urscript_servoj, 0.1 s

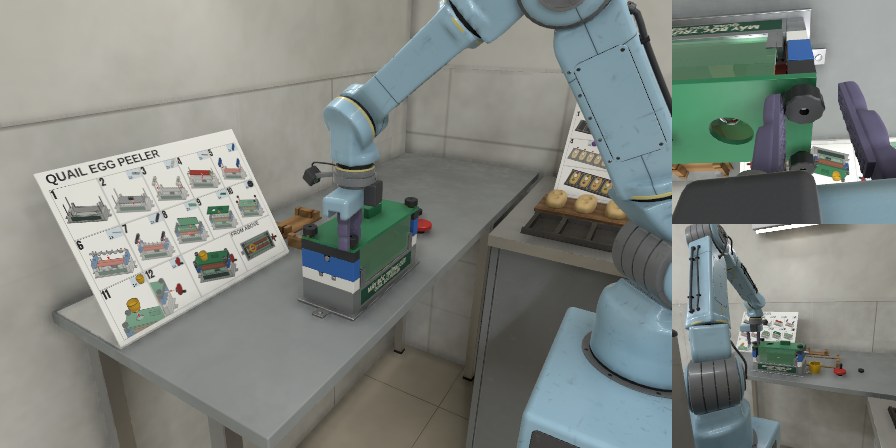R joints -41 26 -34 110 3 57 154, 502 121 151, 0 -1 -100, -15 99 -1, 36. Torso joints 585. Base. Camera 109 756 474, 52 -77 -38, -83 -56 0
servoj([-0.7174, 0.4610, -0.5902, 1.9161, 0.0575, 1.0031, 2.6862])
rq_move(128)
set_torso([0.585])
set_base([0.000, 0.000, 0.0000])

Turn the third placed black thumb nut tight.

servoj([-0.6119, 0.4487, -0.4561, 1.8949, -0.0132, 0.9921, 2.2778])
set_base([0.000, 0.000, 0.0001])
